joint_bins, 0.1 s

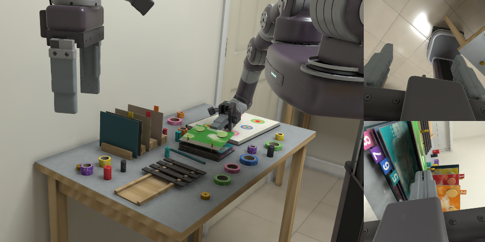R joints 79 113 6 33 -141 -100 -71, 246 -417 63, 45 86 -22, 11 18 98, 1. L joints 20 38 -6 101 0 47 -20, 466 338 361, 0 0 -100, 0 -100 0, 94. Torso joints 880. Base. Camera 284 873 515, 6 -95 -32, -99 -8 6

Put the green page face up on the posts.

128 131 126 126 128 127 128 0 128 128 128 128 128 128 128 255 128 128 128 128
